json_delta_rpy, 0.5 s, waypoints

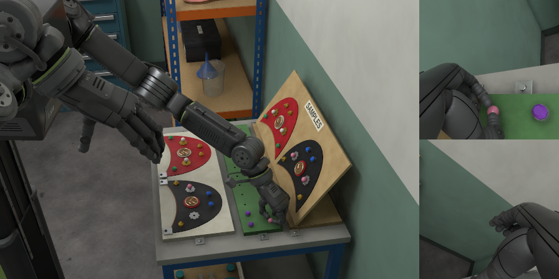R 365 -390 546, 0 0 -100, 100 0 0, 81, tips 13 -10 103, 18 89 104, 3 90 105, -11 90 102, -24 88 86. L 617 -11 4, 0 0 -100, -77 63 0, 4, tips 14 -25 90, 15 -47 92, 5 -37 60, -8 -33 54, -18 -33 48. Base. Camera 517 -872 923, -5 80 -60, 100 5 -2

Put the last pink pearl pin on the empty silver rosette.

{"right": {"position": {"x": 0.2, "y": -0.2, "z": -0.1}}, "left": {"position": {"x": -1.2, "y": -0.2, "z": 20.1}, "grip": 0.01, "thumb": {"thumb_x": 0.0, "thumb_y": -1.5, "thumb_z": -1.2}, "index": {"index_x": 0.2, "index_y": 2.7, "index_z": -1.6}, "middle": {"middle_x": 0.0, "middle_y": 0.0, "middle_z": -2.3}, "ring": {"ring_x": 0.0, "ring_y": -1.0, "ring_z": -2.2}, "little": {"little_x": 0.1, "little_y": 0.0, "little_z": -1.1}}, "base": {"forward": 0.0, "left": 0.1, "turn_left": 0.0}}
